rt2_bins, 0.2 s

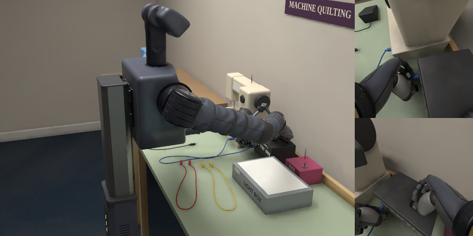R 655 165 95, -7 47 -88, 98 17 2, 0, tips 18 43 105, 19 52 107, 7 45 63, -10 43 56, -22 42 51. L 585 240 31, 44 -26 -86, 11 -93 34, 0, tips 16 -37 105, 18 -58 108, 6 -45 63, -10 -43 55, -22 -42 51. Base. Camera -321 -1366 894, 29 89 -36, 95 -31 -1

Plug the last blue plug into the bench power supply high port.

0 128 128 128 128 128 128 255 128 128 128 128 128 128 128 128 128 128 128 128 128 128 128 129 128 128 128 128 128 254 126 129 128 128 128 128 128 128 128 128 128 128 128 128 128 128 128 128
